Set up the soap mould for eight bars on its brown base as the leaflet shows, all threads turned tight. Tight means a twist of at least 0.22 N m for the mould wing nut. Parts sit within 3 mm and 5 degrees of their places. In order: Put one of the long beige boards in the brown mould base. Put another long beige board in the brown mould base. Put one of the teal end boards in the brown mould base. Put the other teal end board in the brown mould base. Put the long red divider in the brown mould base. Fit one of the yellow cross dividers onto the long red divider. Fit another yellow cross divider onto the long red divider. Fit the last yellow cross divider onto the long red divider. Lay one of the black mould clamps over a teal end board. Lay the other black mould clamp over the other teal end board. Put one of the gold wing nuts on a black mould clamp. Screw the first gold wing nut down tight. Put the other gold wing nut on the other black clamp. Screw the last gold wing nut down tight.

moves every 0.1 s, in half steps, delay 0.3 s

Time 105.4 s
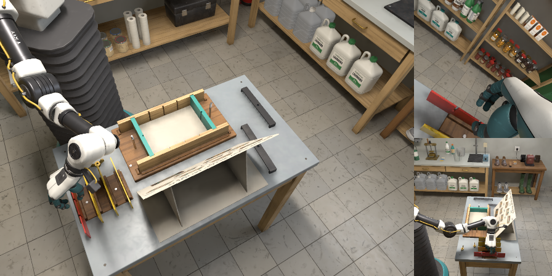C556 R404714341500600500413500451025t515527624i524567625m506567625r490540567l479540559e374674416

R497552502501500502500t500501500i500499500m501500500r500500499
R499540503t500506498i500497499m500497499r500500499
R497522504t500498500i501500500m500499500r500500501
R497506504
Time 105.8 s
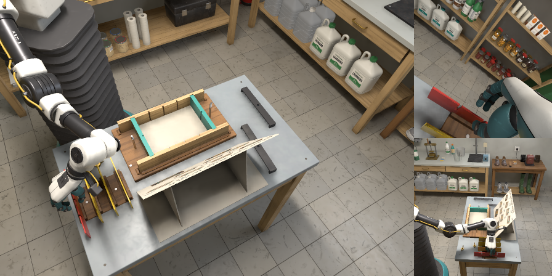C556 R404720341500600500413500451022t515529624i524566625m506566625r490540566l479540559e374674416

Ri500501501
hold
hold
hold
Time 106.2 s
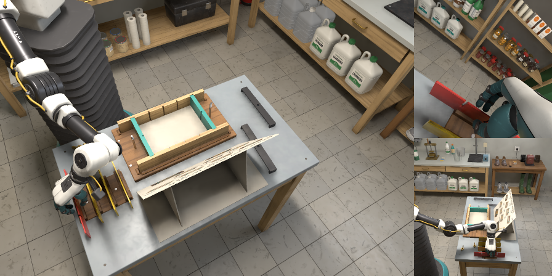C556 R404725341500600500413500451021t515529624i524565625m506565625r490540566l479540559e376674417

hold
hold
R498494505
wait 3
Rt500504500i500493499m500496500
hold
Rm500495500
Rt500503500i500495500m500495500
